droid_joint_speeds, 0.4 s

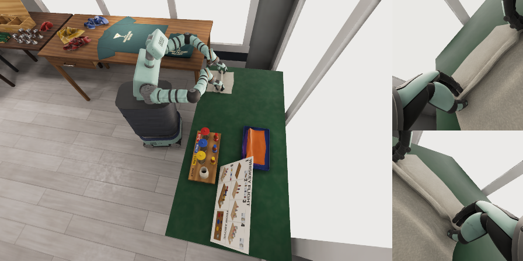R joints 113 41 -90 96 83 -93 127, 634 -31 13, 6 -1 -100, 98 -19 6, 16, tips 13 26 104, 17 55 105, 4 56 105. L joints 89 61 -63 98 75 -73 73, 672 159 13, 7 -1 -100, -98 20 -7, 16, tips 13 -26 104, 18 -54 105, 4 -55 105. Torso joints 90. Base. Camera 504 -1031 1129, -5 49 -87, 100 -1 -6

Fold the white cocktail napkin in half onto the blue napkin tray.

[0.00, 0.00, 0.00, -0.01, 0.00, 0.00, -0.01, 1.00, 0.003, 0.031, -0.010, 0.000, -0.020, -0.008, 0.000, -0.011, -0.005, 0.01, -0.01, 0.00, -0.02, 0.01, 0.00, -0.01, 1.00, 0.004, -0.032, -0.013, -0.003, 0.020, -0.008, 0.000, 0.015, -0.005, 0.000, 0.000, 0.000, 0.000]
